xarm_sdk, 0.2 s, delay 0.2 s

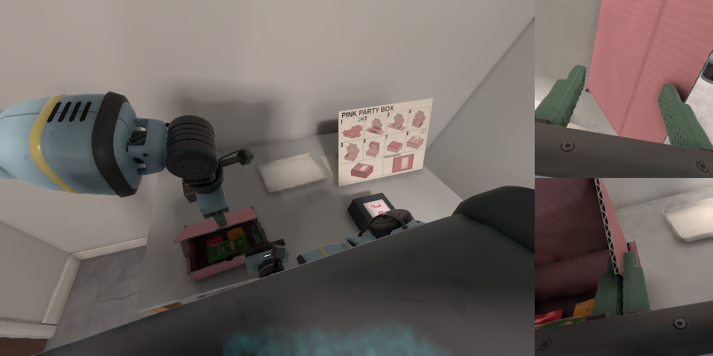R 390 -73 880, 99 1 -11, 1 -100 -2, 2. L 396 15 1028, 17 -1 -99, -98 -6 -17, 70. Base. Head -17 49. Camera 120 -23 1415, 63 -19 -75, -30 -96 0
right.set_servo_cartesian([389.8, -73.2, 879.8, -171.1, -83.9, -8.2])
right.set_gripper_position(17)
left.set_servo_cartesian([395.7, 15.3, 1027.8, -170.2, -1.1, -86.6])
left.set_gripper_position(538)
base.move(0.0, 0.0, 0.0)
head.move(-17.2, 48.7)

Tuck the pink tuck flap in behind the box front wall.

right.set_servo_cartesian([390.4, -73.4, 878.7, -174.3, -83.5, -5.3])
right.set_gripper_position(27)
left.set_servo_cartesian([374.9, 16.0, 980.9, -170.5, 0.0, -88.8])
base.move(0.0, -0.1, 0.0)
head.move(-17.1, 48.7)
